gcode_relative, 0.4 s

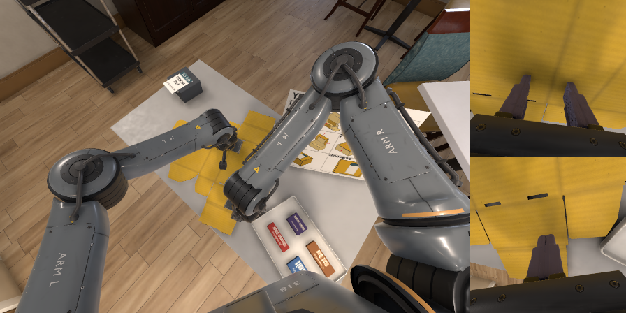R 269 -46 842, 11 11 -99, -67 -73 -16, 0. L 510 -118 820, 23 -20 -95, 67 74 0, 50. Base. Head -20 69. Camera 213 -19 1508, 34 -13 -93, -35 -94 0

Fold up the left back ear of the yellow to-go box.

T1 G91 G1 X-23.5 Y27.1 Z-22.5 A3.3 B-2.3 C-0.4 S5.0
